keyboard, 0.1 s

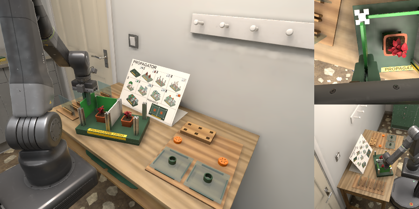R -337 468 813, 0 100 0, 98 -1 -22, 3. Base. Camera 600, 2 50 87, 100 -4 0

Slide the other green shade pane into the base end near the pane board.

> f8 x3
